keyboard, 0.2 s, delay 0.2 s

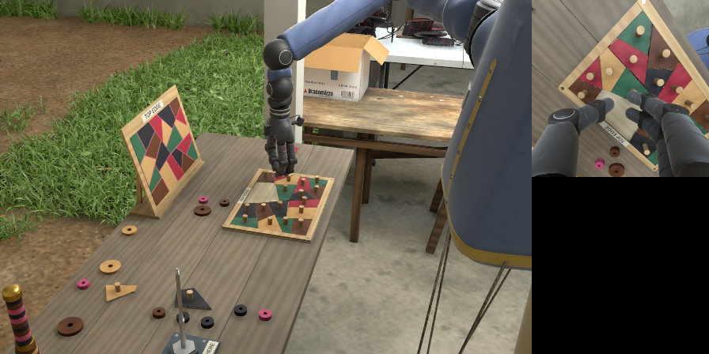R 39 884 1677, 0 100 0, 46 0 -89, 19, tips 0 -22 176, 15 20 178, -15 20 178. Base. Camera 966, 0 48 88, 100 0 0

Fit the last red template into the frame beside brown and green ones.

> d2 r1 w53 e8 x1
